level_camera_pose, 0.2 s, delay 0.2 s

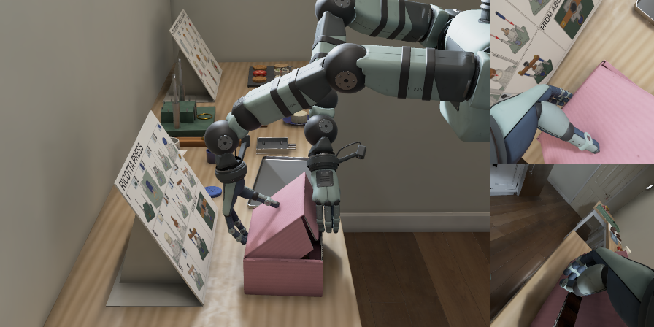R 168 691 1312, 8 100 -1, -8 -1 -100, 6, tips 13 30 105, 18 49 105, 3 48 105, -10 49 102. L 16 684 1328, 76 65 -7, 64 -76 -6, 81, tips 12 11 103, 18 -88 104, 3 -89 106, -10 -90 102. Base. Camera 1638, -1 39 92, 100 2 0
R542673578508600499492499400006t500500500i500500500m500500500r500500500 L504671582576565493564424494081t500500500i500500500m500500500r500500500 B500500500

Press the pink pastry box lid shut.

R542673578508600499492499400007i500499500r499500501 L504671582576564493564424495081t500500501i499506501m501505501
